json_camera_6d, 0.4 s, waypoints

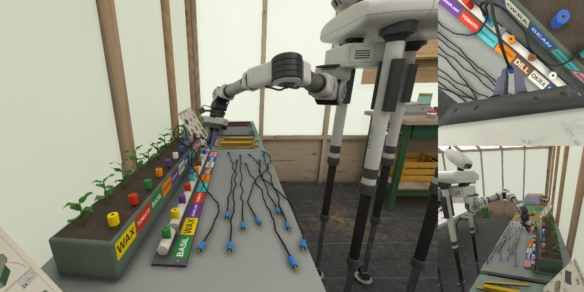R -37 -9 970, -21 98 2, -74 -17 65, 13. Base. Camera 413, -2 -96 -28
{"arm": {"position": [-0.037, -0.009, 0.970], "rotation": [-0.643, -0.124, -0.756, -0.736, -0.171, 0.655], "gripper": 0.013}, "base": [0.000, 0.000, 0.000]}

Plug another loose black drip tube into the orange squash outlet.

{"arm": {"position": [-0.075, 0.017, 0.934], "rotation": [-0.669, -0.402, -0.625, -0.593, -0.219, 0.775], "gripper": 0.000}, "base": [0.000, 0.000, 0.000]}
